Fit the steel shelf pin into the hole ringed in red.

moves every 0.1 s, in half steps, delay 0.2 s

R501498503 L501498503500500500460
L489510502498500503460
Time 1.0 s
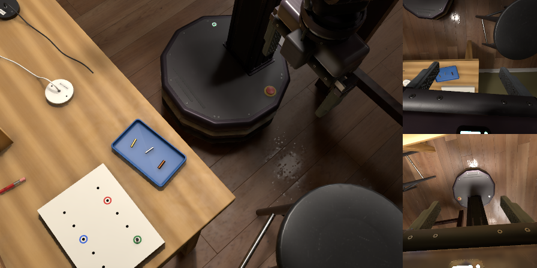C566 R483621416500600500441500581110e462514483 L542623326500600500559500419110e603535367

L472532503493500510460
R501500503 L453552505487498515500
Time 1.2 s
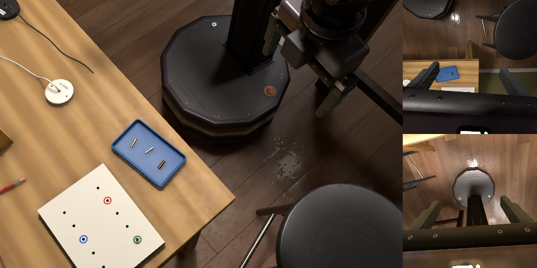C566 R483621416500600500441500581110e462514483 L541624326499600500559500419110e603535366

L438566502484498520500
L427578501482498524500
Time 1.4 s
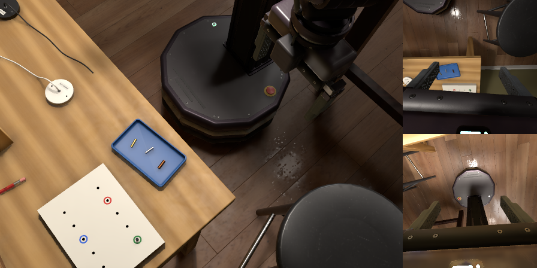C566 R483621416500600500441500581110e462514483 L536630326494600495559500419110e604539363

L417590502480498525500
L411594503478496529500
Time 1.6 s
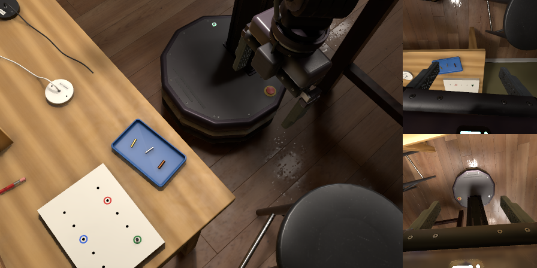C566 R483621416500600500441500581110e462514483 L528639326485598489560500420110e604546359

L408598503477496530460
L408596503477498530460
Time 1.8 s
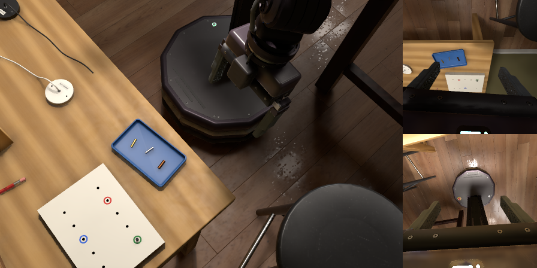C566 R483621416500600500441500581110e462514483 L518650325476595481561499421093e603555353

L410592502477498530460
L417586502478496529460
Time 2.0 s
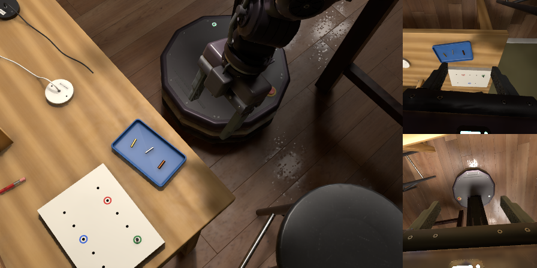C566 R483621416500600500441500581110e462514483 L508661325466590473562500421064e602570348

L426580503480496525465
L440566503484498520500
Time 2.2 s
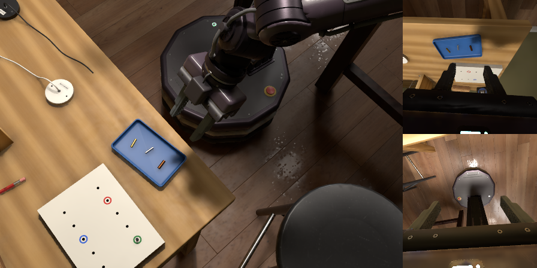C566 R483621416500600500441500581110e462514483 L498671325457583465563500422035e601587347

L453552502486498517500
L472534503491500510500
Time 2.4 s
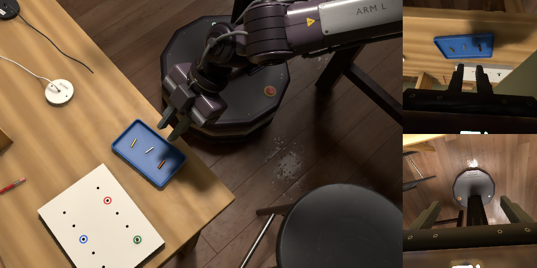C566 R483621416500600500441500581110e462514483 L491678325451577460564501423015e600599349

L489514502495500504500
hold
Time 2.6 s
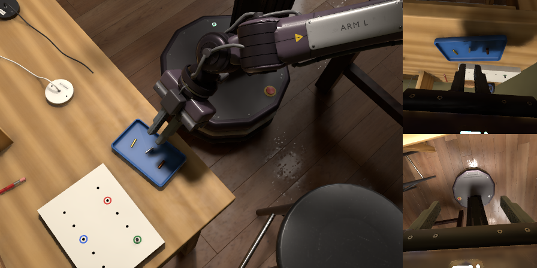C566 R483621416500600500441500581110e462514483 L488683325448574457564501423015e599605351

hold
hold
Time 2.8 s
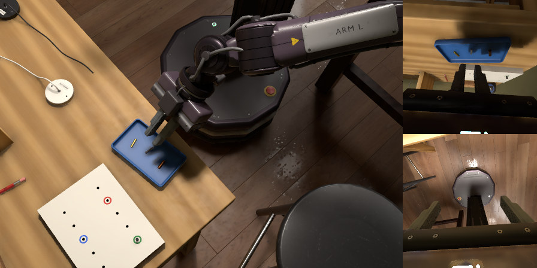C566 R483621416500600500441500581110e462514483 L487683325448573456564500423015e599606351

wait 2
L499496504
hold
L501496503
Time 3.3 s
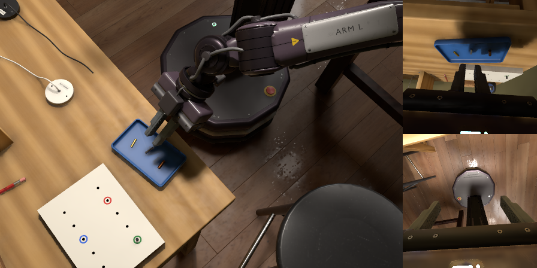C566 R483621416500600500441500581110e462514483 L487683325448573457564500423015e599606351

hold
hold
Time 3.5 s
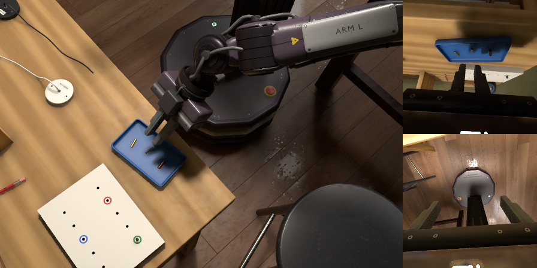C566 R483621416500600500441500581110e462514483 L487683325448573456564500423015e599606351

L497506501496500507500
L497514498489500512500
L495520497487500515500
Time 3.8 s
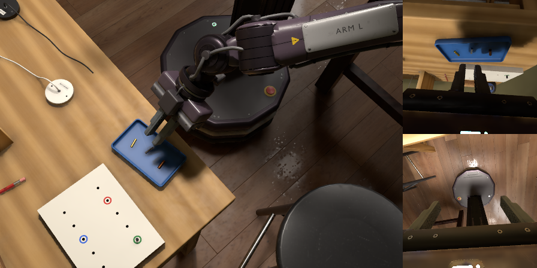C566 R483621416500600500441500581110e462514483 L487683325447573456564500423015e599607352

L495524497487500515500
L497524498489500512500
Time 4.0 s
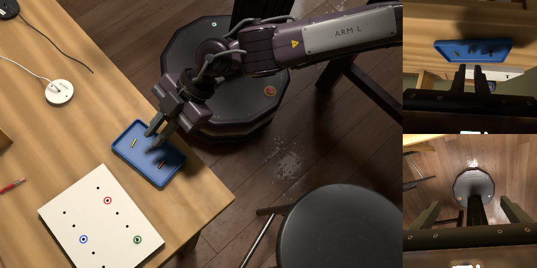C566 R483621416500600500441500581110e462514483 L487685324444568453564500423015e599609353

L498522499492500509500
L498516499
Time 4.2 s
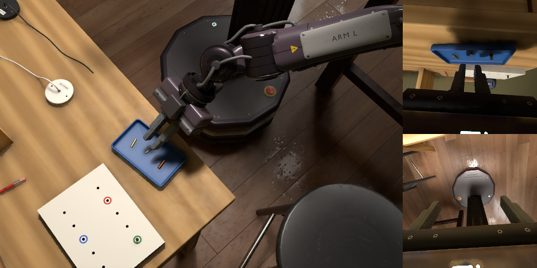C566 R483621416500600500441500581110e462514483 L486688324440563450564500423015e599612355

L499512502498500503500
L501508503
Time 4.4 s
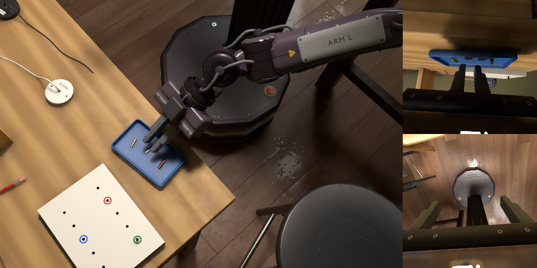C566 R483621416500600500441500581110e462514483 L486691323438560449564500423015e599615356

L501506503
hold
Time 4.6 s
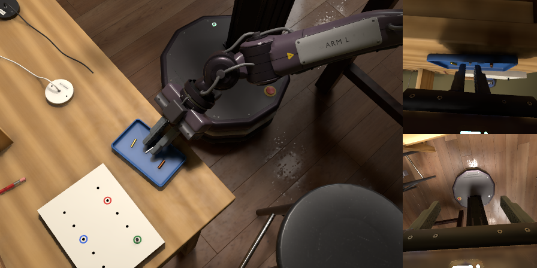C566 R483621416500600500441500581110e462514483 L486692323438559448564500423015e598616356

hold
hold
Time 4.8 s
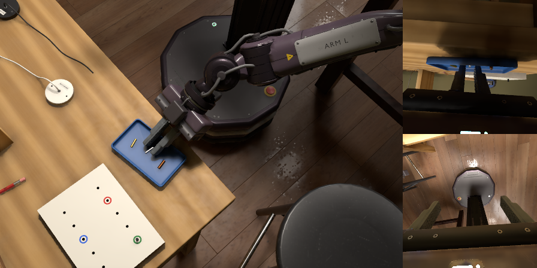C566 R483621416500600500441500581110e462514483 L486693323438559448564500423015e598616357

L501498503500500500485
hold
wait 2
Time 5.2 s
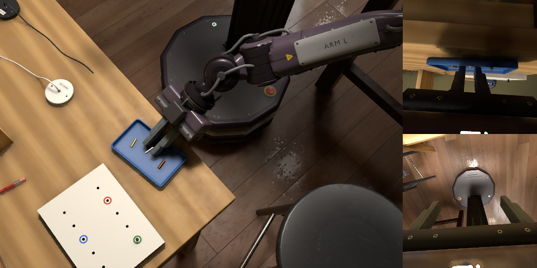C566 R483621416500600500441500581110e462514483 L486693323438559448564500423015e598616357

hold
hold
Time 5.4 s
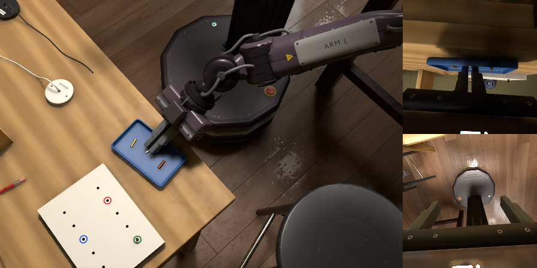C566 R483621416500600500441500581110e462514483 L486693323438559448564500423004e598616357

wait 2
L501484503497502498500
L500470500493504496500
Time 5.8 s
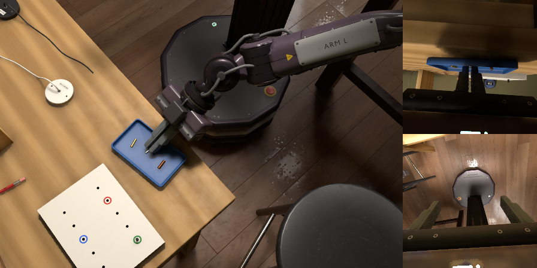C566 R483621416500600500441500581110e462514483 L486693323438559448564500423004e598616357

L496466495485512487500
L492470490474518478500
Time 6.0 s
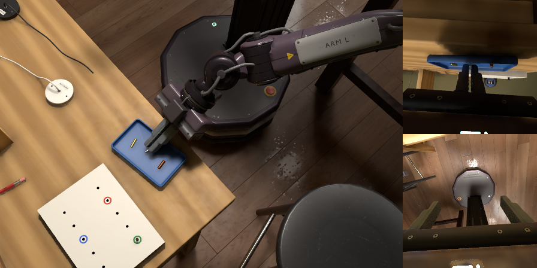C566 R483621416500600500441500581110e462514483 L486690323438559448563497422004e599614356

L488474485468524469500
L488478482461530461500
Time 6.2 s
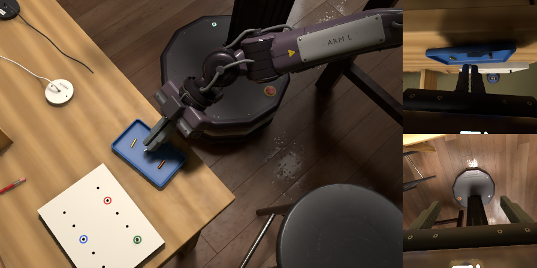C566 R483621416500600500441500581110e462514483 L485686322439559447556485419004e598612354

L486480478455536455500
L484484477453540451500
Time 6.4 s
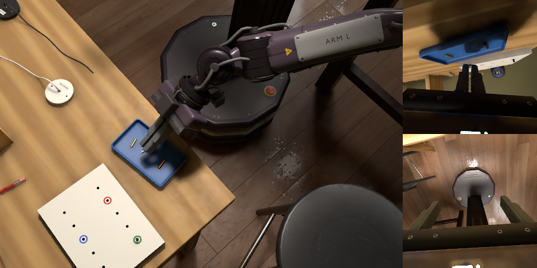C566 R483621416500600500441500581110e462514483 L483684319442560445543465417004e596611353

L482486476452542446500
L482490476450546442500
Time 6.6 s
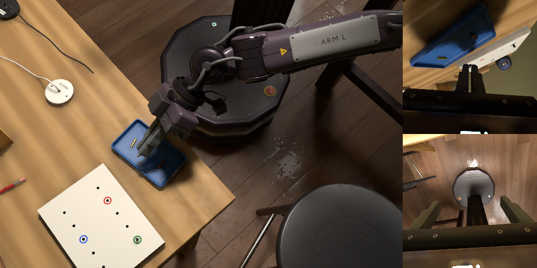C566 R483621416500600500441500581110e462514483 L482682317445561443522444420004e594611351

L482492473449548439500
L480494472452548436500
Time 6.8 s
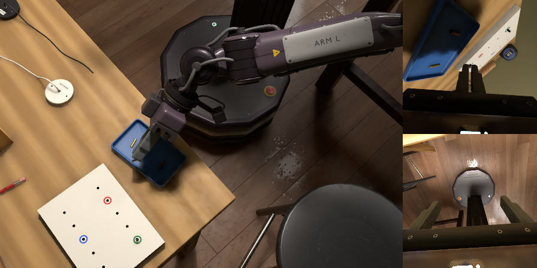C566 R483621416500600500441500581110e462514483 L479682314449562441494428430004e591612350

L479496474453550434500
L479498474455552434500
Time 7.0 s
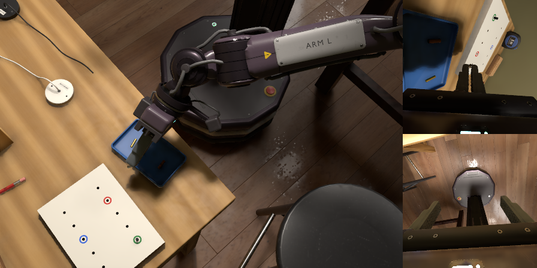C566 R483621416500600500441500581110e462514483 L477681310453563438464422448004e587612348

L481502475458550433500
L482504476462548435500
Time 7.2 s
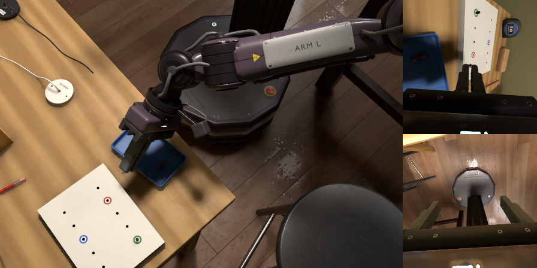C566 R483621416500600500441500581110e462514483 L475681307457564437436429471004e583612346

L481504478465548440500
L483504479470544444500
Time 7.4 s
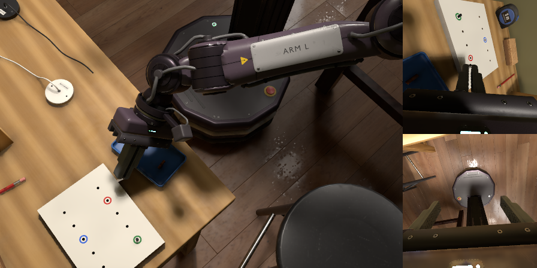C566 R483621416500600500441500581110e462513483 L473682304461565435416445495004e578612345

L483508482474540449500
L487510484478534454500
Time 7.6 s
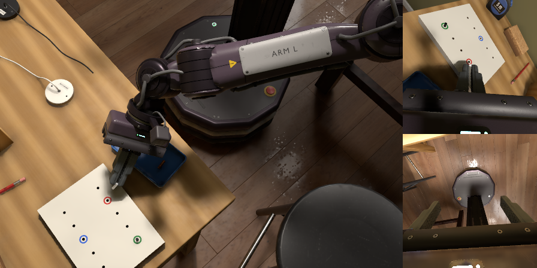C566 R483621416500600500441500581110e462513483 L471683301465566434407466515004e573611344

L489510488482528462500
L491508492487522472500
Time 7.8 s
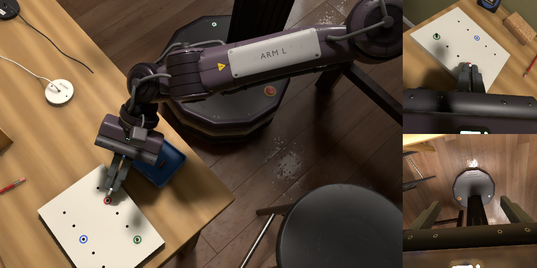C566 R483621416500600500441500581110e462513483 L469684299468567433406485530004e569611343

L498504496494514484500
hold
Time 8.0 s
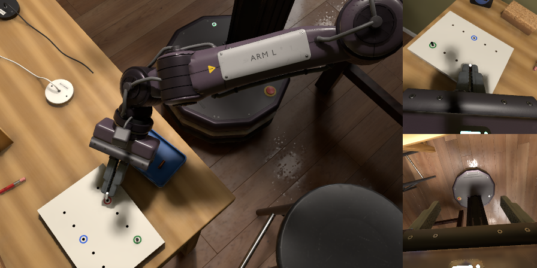C566 R483621416500600500441500581110e462513483 L468686297469567432408497539004e566611342

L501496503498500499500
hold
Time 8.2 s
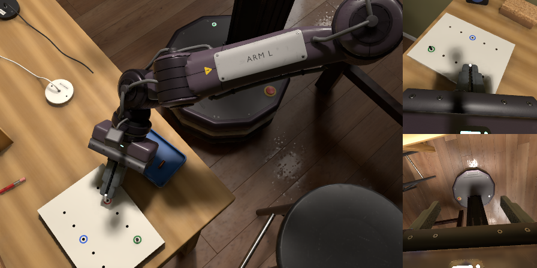C566 R483621416500600500441500581110e462513483 L468686297469567433409500541004e566611342

hold
L501500503507500497500
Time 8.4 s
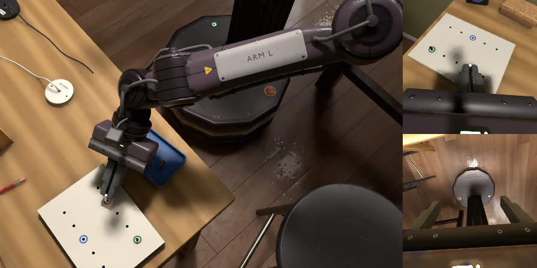C566 R483621416500600500441500581110e462513483 L468686297470567432409500541004e566611342

L501500503512500493500
L501498503513498492500
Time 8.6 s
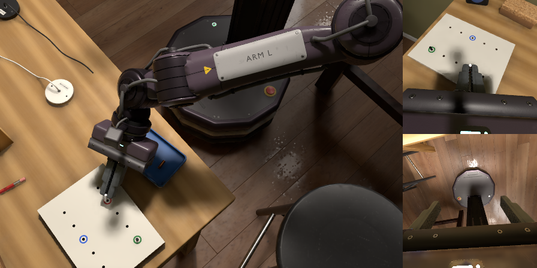C566 R483621416500600500441500581110e462513483 L468686297470569434409500541004e566611342

L502498504513498492500
L502502504
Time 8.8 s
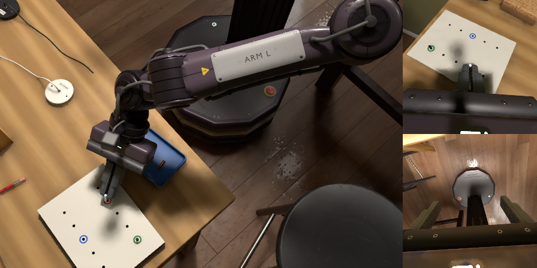C566 R483621416500600500441500581110e462513483 L468686297473573437409501541004e564612343

L501504503
L502506501
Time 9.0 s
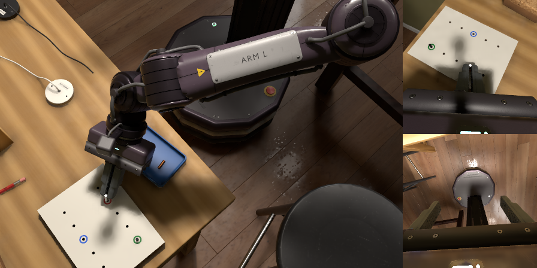C566 R483621416500600500441500581110e462513483 L468686297474575439409501540004e563612343

L502506501500500500500
L501504503
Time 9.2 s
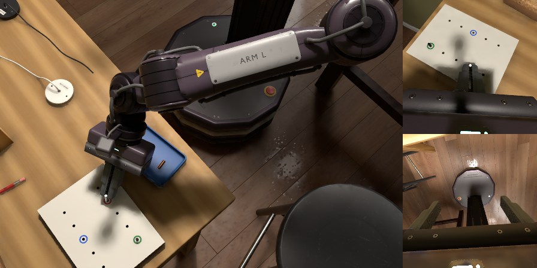C566 R483621416500600500441500581110e462513483 L468687297475575439409502540004e563612343

L501502503
L501502503
